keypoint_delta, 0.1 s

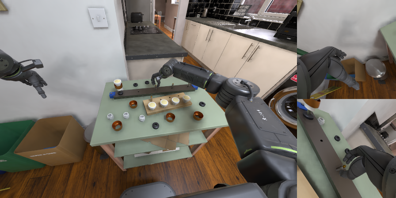R 51 417 565, -1 100 4, -56 -4 83, 27, tips 12 19 104, 20 58 105, 5 58 105, -8 34 54, -19 33 49. L -447 268 328, 0 100 0, 61 0 -80, 81, tips 13 10 103, 18 -89 104, 3 -90 105, -11 -90 102, -24 -88 86. Base. Head -9 44. Camera 490, 0 70 71, 100 0 0

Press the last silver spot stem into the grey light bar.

R487470458498499502503500494t500501500i500500500m500500500r500500501l501500501 L500500500 B500500500 E499500
